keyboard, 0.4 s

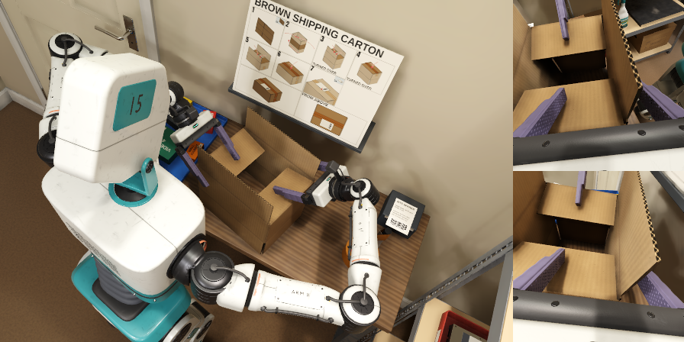R 203 1064 657, -60 60 52, 66 1 75, 120. L -11 1063 670, 57 65 -50, -67 1 -74, 120. Base. Camera 1293, 8 84 53, 100 -9 0

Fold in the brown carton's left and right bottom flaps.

R> d13 r10 w17 i3 j3 L> a9 r7 s12 k1 l2
